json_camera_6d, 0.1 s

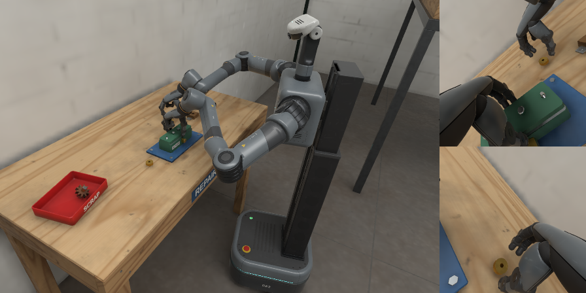R -248 -165 1465, -6 83 56, -100 -8 1, 52, tips 17 12 124, 27 81 124, 6 81 125, -13 41 66. L -200 -71 1298, -6 83 56, 88 31 -37, 57, tips 16 -8 124, 27 -81 125, 6 -81 124, -13 -42 57. Camera 1634, 7 -83 -56
{"right": {"position": [-0.248, -0.165, 1.465], "rotation": [-0.050, 0.558, -0.829, -0.997, -0.078, 0.008], "gripper": 0.052, "thumb": [0.017, 0.012, 0.124], "index": [0.027, 0.081, 0.124], "middle": [0.006, 0.081, 0.125], "ring": [-0.013, 0.041, 0.066]}, "left": {"position": [-0.200, -0.071, 1.298], "rotation": [0.477, -0.467, 0.744, 0.877, 0.310, -0.368], "gripper": 0.057, "thumb": [0.016, -0.008, 0.124], "index": [0.027, -0.081, 0.125], "middle": [0.006, -0.081, 0.124], "ring": [-0.013, -0.042, 0.057]}}

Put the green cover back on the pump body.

{"right": {"position": [-0.248, -0.165, 1.465], "rotation": [-0.050, 0.558, -0.828, -0.997, -0.079, 0.007], "gripper": 0.051, "thumb": [0.017, 0.012, 0.124], "index": [0.026, 0.081, 0.124], "middle": [0.006, 0.080, 0.125], "ring": [-0.013, 0.041, 0.066]}, "left": {"position": [-0.207, -0.081, 1.272], "rotation": [0.504, -0.457, 0.733, 0.862, 0.325, -0.389], "gripper": 0.061, "thumb": [0.016, -0.005, 0.124], "index": [0.027, -0.084, 0.125], "middle": [0.006, -0.084, 0.124], "ring": [-0.013, -0.042, 0.059]}}
